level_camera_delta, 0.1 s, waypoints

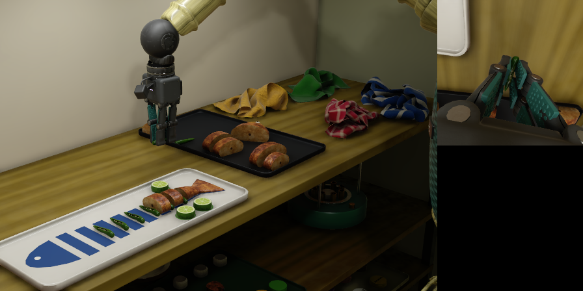R -129 584 1578, 1 100 -1, -63 1 78, 11. Base. Camera 656, 0 36 93, 100 0 0

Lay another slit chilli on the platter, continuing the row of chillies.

R493499478500490500498 B500500500
